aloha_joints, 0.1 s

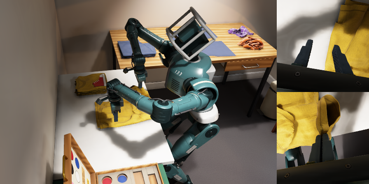R joints 120 34 -109 130 114 -80 -93, 286 -117 122, -10 -9 -99, 3 -100 9, 2. L joints 107 30 -104 93 104 -86 -122, 482 125 122, -1 2 -100, -2 -100 -2, 42. Torso joints 301. Base. Camera 617 1120 1100, -20 -76 -63, -97 22 4
[1.872, 0.531, -1.817, 1.615, 1.823, -1.496, -2.121, 0.38, 2.095, 0.595, -1.895, 2.276, 1.996, -1.388, -1.626, 0.02, 0.301, 0.000, 0.000, 0.000]

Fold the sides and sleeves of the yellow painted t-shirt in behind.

[1.856, 0.528, -1.813, 1.537, 1.813, -1.505, -2.173, 0.38, 2.100, 0.417, -1.874, 2.199, 2.037, -1.434, -1.539, 0.01, 0.301, 0.000, 0.000, 0.000]
